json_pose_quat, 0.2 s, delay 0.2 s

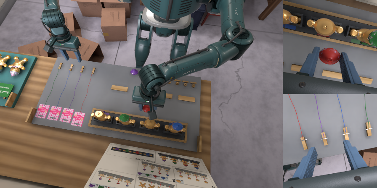R 370 -421 108, 18 0 -98, 1 -100 0, 54. L 568 -23 152, 17 1 -99, 0 -100 -1, 41. Base. Camera 733 -22 746, -35 -6 -94, -17 98 1
{"right": {"position": [0.370, -0.421, 0.108], "rotation": [0.001, 0.996, 0.004, 0.090], "gripper": 0.054}, "left": {"position": [0.568, -0.023, 0.152], "rotation": [0.007, -0.996, -0.001, -0.083], "gripper": 0.041}, "base": [0.000, 0.000, 0.000]}

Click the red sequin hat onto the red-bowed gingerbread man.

{"right": {"position": [0.370, -0.422, 0.109]}, "left": {"position": [0.594, -0.003, 0.160], "rotation": [0.008, -0.996, -0.002, -0.086], "gripper": 0.001}}
